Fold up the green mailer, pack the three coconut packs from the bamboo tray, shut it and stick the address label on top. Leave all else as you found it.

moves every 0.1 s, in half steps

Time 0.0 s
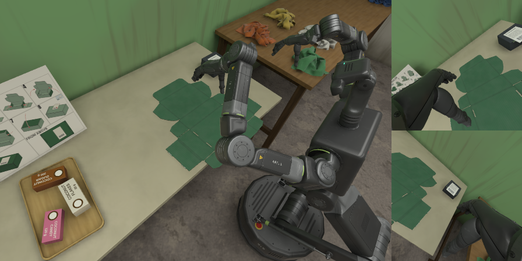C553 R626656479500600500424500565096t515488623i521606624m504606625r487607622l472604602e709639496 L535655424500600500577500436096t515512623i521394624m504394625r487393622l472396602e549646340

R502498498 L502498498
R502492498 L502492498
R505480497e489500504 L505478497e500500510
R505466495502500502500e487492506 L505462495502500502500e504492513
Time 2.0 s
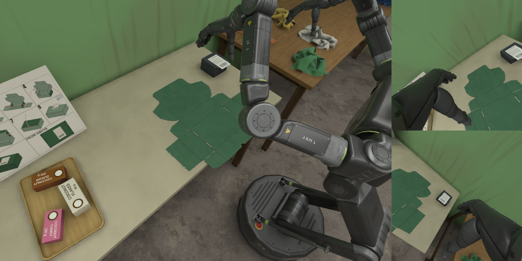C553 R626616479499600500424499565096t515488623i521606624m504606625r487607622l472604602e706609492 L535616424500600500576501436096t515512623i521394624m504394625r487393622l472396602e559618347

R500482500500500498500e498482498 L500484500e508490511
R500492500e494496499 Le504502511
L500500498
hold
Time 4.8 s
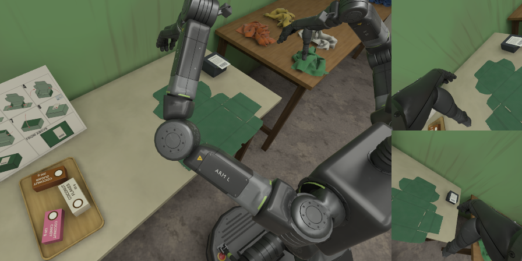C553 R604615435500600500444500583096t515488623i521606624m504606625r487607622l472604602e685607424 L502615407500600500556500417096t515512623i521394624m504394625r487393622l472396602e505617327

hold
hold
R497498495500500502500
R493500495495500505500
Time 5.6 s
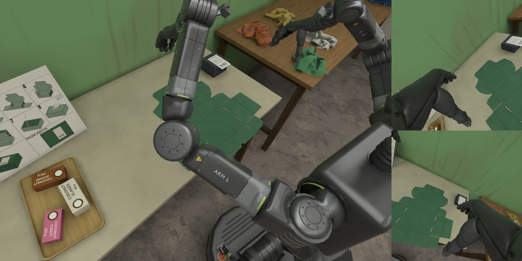C553 R596617430487598486442504582096t515488623i521606624m504606625r487607622l472604602e683610425 L501615406500600500556500417096t515512623i521394624m504394625r487393622l472396602e505617327

R446502470465498531500
R441496465458500536500
R439490465450500539500
R437480464441502542500
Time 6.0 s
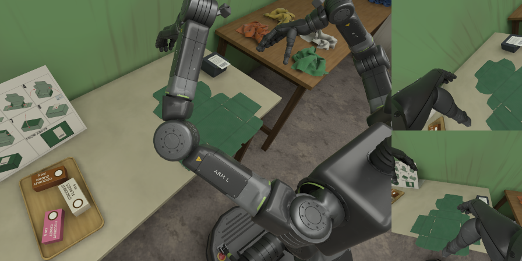C553 R582615422463581455439515578096t515488623i521606624m504606625r487607622l472604602e680617427 L501615406500600500556500417096t515512623i521394624m504394625r487393622l472396602e505617327

R438468467435504545500
R443456473426506548500
R454446481418506548500
R470438487416504548500
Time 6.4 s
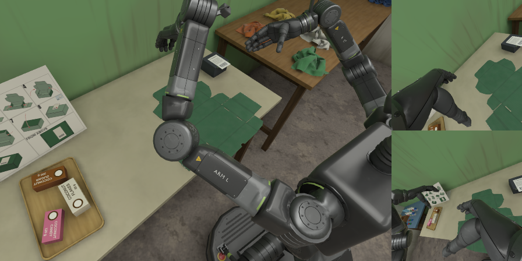C553 R569603416440528425433535566096t515488623i521606624m504606625r487607622l472604602e677629428 L501615406500600500556500417096t515512623i521394624m504394625r487393622l472396602e505617327

R489432492420500547500e509556495
R511428496424498547500e519546493
R531424499428498548500e534546489
R544428505430498546500e536542487
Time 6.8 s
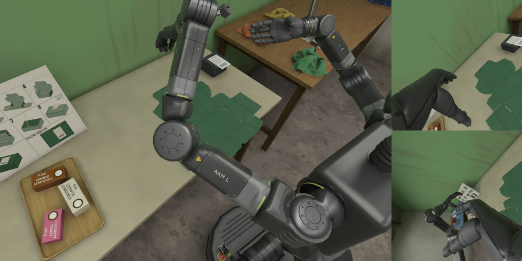C553 R573585416443463427419540543096t515488623i521606624m504606625r487607622l472604602e681640426 L501615406500600500556500417096t515512623i521394624m504394625r487393622l472396602e505617327

R552434518429500544500e539538486
R554442534419500539500e539534484
R548454546406496531500e533530485
R531468551394486521500e518522490
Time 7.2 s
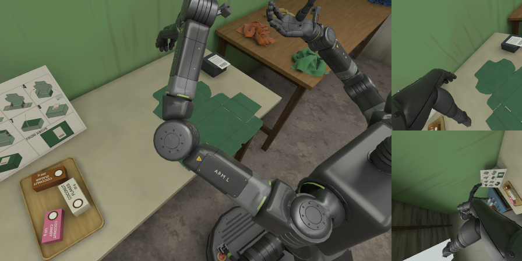C553 R584572426459415468409537516096t515488623i521606624m504606625r487607622l472604602e689647423 L502615407500600500556500417096t515512623i521394624m504394625r487393622l472396602e505617327

R509486550379470512500
R486500540372456507500
R468516524378450504500
R459530514381448500500
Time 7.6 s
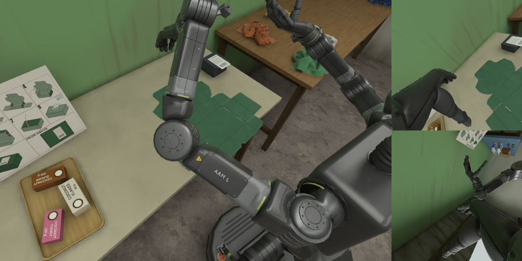C553 R580574438461417539412520457096t515488623i521606624m504606625r487607622l472604602e687648423 L501615407500600500556500417096t515512623i521394624m504394625r487393622l472396602e505617327

R454546507381450498500
R454568507377456496500e479502503
R458594510376466492500
R471616516381478484500
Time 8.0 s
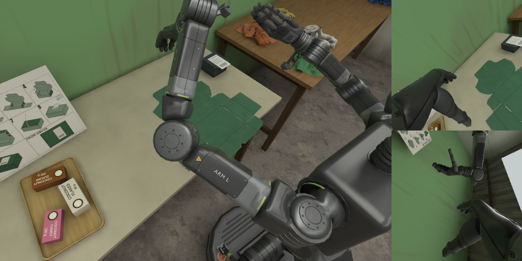C553 R570593442442476578429470437096t515488623i521606624m504606625r487607622l472604602e682649424 L501615406500600500556500417096t515512623i521394624m504394625r487393622l472396602e505617327

R485634516390488478500e503518494
R499642510401496471500e507522493
R510644498412500467500e510526489
R521640483420502464500e512524488
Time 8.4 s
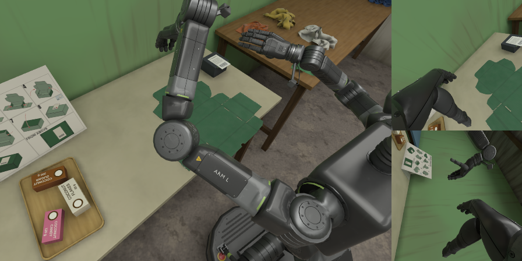C553 R570627443442545568421450466096t515488623i521606624m504606625r487607622l472604602e684654422 L501615407500600500556500417096t515512623i521394624m504394625r487393622l472396602e505617327

R527628468428500465500e512522488
R531614456434498466500e512520490
R536600451440498467500e509518491
R538586447448496468500e507516491
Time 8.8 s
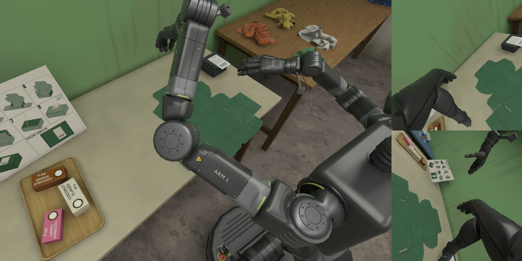C553 R578653432458583537409460487096t515488623i521606624m504606625r487607622l472604602e687659419 L501615406500600500556500417096t515512623i521394624m504394625r487393622l472396602e505617327

R538572447454496469500e507514491
R536556449460496472500e505510493
R533546452465496477500e505510495
R528536460473496480500e505510495
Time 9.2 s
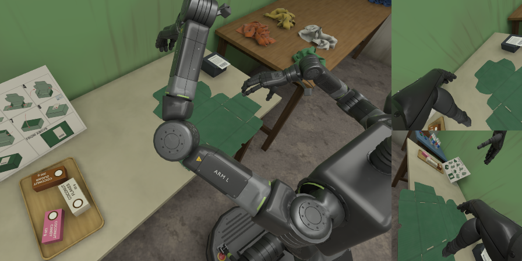C553 R586667421475596510403476493096t515488623i521606624m504606625r487607622l472604602e689662418 L501615406500600500556500417096t515512623i521394624m504394625r487393622l472396602e505617327

R523524467478496485500e503508496
R518516474484496487500e503506496
R515512482491498493500
R507502491496500497500
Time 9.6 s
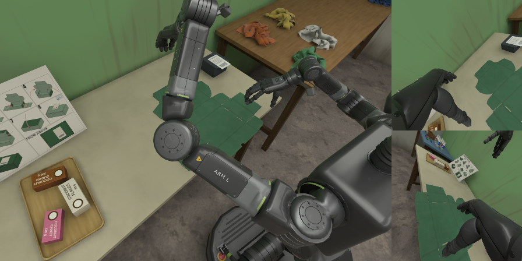C553 R590670416482598499402482493096t515488623i521606624m504606625r487607622l472604602e690663417 L501615407500600500556500417096t515512623i521394624m504394625r487393622l472396602e505617327

R503498496498500498500
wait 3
R500498498
R501498496
R501496496
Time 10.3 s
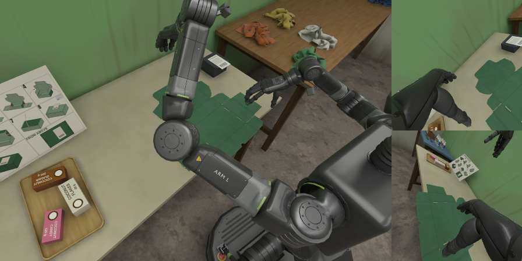C553 R590670416483599499402483493096t515488623i521606624m504606625r487607622l472604602e690663417 L501615406500600500556500417096t515512623i521394624m504394625r487393622l472396602e505617327

hold
hold
hold
R498518490500514500500t500505501i500495501m500495500r500495500l500497502 L509542507502510498500t500496501i500505501m500505500r500505500l500503502
R494538483500530500500t500510501i500490501m500489500r500489500l500492504 L517586519505520497500
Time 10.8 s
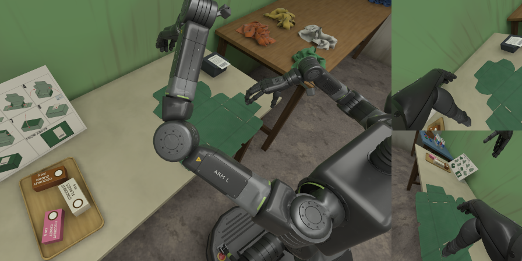C553 R589671415483599499402483497096t515489623i521604625m504605625r488605622l472604603e690664416 L502618407501600501554501416096t515511623i521396625m504395625r488395622l472396603e505620327

R491548478500536500500t500511501i500487501m500488500r500488500l500491504 L521610523503524494500t500496501i500506501m500505500r500505500l500503502
R491544480502536500500t500513500i500488500m500488500r500488500l501492504 L519604521505524493500t500494500i500505500m500505500r500505500l500504502
R493544479502536500500t500512500i500489500m500488500r500488500l501494503 L521604521505524493500t500494500i500505500m500505500r500505500
R493542479500536500500t500512500i500489500m500488500r500488500l500490502 L521604521505524495500t500495500i500504500m500505500r500505500l500503501
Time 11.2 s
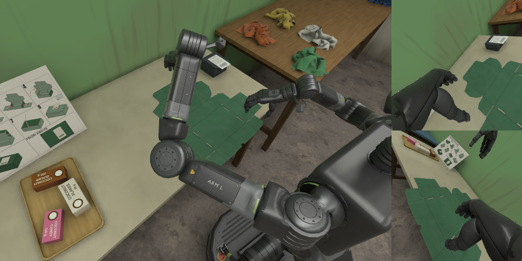C553 R588682411484599504404483524068t515505624i521587626m504589625r488589622l472593608e690670412 L507641413505600503538501407086t515503624i521404625m504402625r488402622l472401605e503636324

R491544480500536500500t500513500i500489500m500488500r500488500l500490501 L521604521505524495500t500495500i500505500m500505500r500505500
R491544480502536500500t500501500i500498500m500496500r500495500l500492500 L521602523505524495500t500494500m500505500r500505500e506556487
R493544481502536502500t500510499i500495499m500497499r500495500l500493500 L521602523505522495500t500495500i500504500m500505500r500505500l500504502
R493544481502536502500t499500500i500497500m500498500r500498500l500498500 L519604521505522495500t500495500i500504500m500505500r500505500l501509504
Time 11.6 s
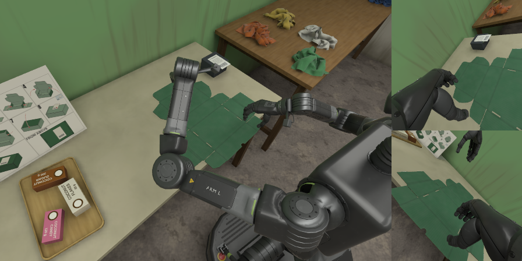C553 R586692408484598509414482548049t515515624i521579625m504579625r488578622l473581609e685680407 L511664418510599505521503402074t515497624i521409625m504409625r488408622l472404606e505649321

R497542481503532505500t500503500i500495500m500495500r500496500l500496500 L521604523505524495500t500495500i500505500m500505500r500505500l501514503
R499540482507526507500t500501500i500499500m500500501 L521602523505524495500t500495500i500504500m500505500r500505500l500509501
R505540481510520512500t502519496i500491498m500496499 L521604521505522495500t500495500i500505500m500505500r500505500l500504500
R509538481516514517500t500501500i500499500m500498500 L517604519503520494500t500495500i500505500m500505500r500505500l500504500
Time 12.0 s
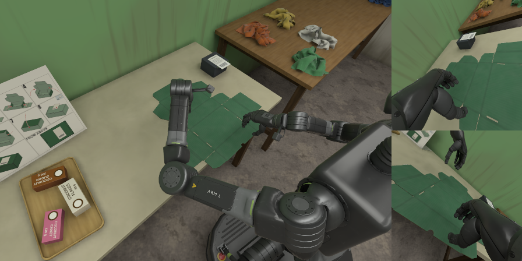C553 R585701404481597516427475564037t515522624i521573625m504576625r488575622l472577609e684689397 L515687423515599506503505400062t515491624i521415625m504415625r488415622l472416609e509661321

R513536482519508521500t500505500i500496500m500496500 L516606517503516496500t500495500i500505500m500505500r500505500l500505500
R517532482521504521500t499492502i500503501m500500501 L512600512502512498500t500496500i500505500m500505500r500505500
R512520488514502514500 L507562505502506498500t500496500i500505500m500505500r500505500l500504500
Ri500503500m500501500 L502518500t500496500i500505500m500505500r500505500l500505500
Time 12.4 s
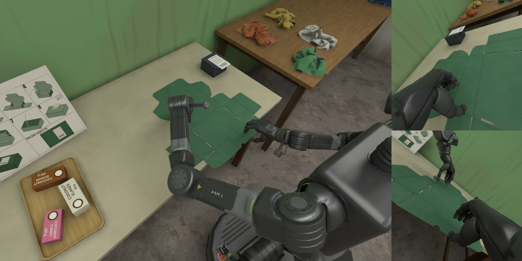C553 R587707401470591529434458563037t515521625i521573625m504574626r488575622l472577609e694693388 L518707426518598505494506400050t515486624i521422625m504421625r488421622l473422609e515668323

R500498500502500500500 Lt500496500i500505500m500505500r500505500l500505500
Lt500496500i500505500m500505500r500505500l500505500
Lt500496500i500505500m500505500r500505500l500505500
Lt500496500i500505500m500505500r500505500l500505500
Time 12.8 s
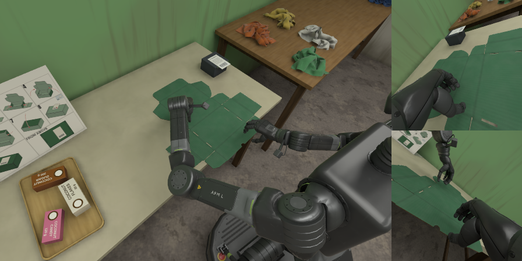C553 R587707401469591529434458562039t515519625i521574625m504574625r488575622l472577609e694693388 L518707426518598506494507400038t515481624i521428626m504428625r488428622l472429609e515668323

R502498500 L502496498t500496500i500505500m500505500r500505500l500505500
L502494498t500496500i500506500m500505500r500505500l500505500
Lt500496500i500506500m500505500r500505500l500505500
Lt500495500i500506500m500505500r500505500l500505500
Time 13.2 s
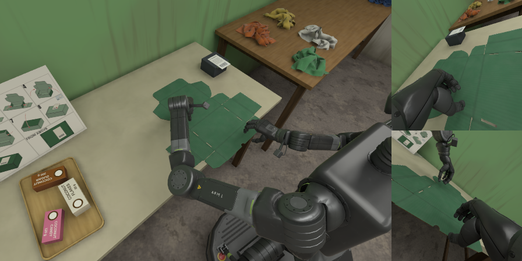C553 R587707401469591529434458562039t515519625i521574625m504574625r488575622l472577609e694693388 L518707426518598506494507400027t515476624i521435626m504434625r488434622l472435609e515668323

Lt500495500i500506500m500505500r500505500l500505500
Lt499495500i500506500m500505500r500505500l500505500
Lt499495500i500506500m500505500r500505500l500505500
Lt500495500i500506500m500505500r500505500l500505500
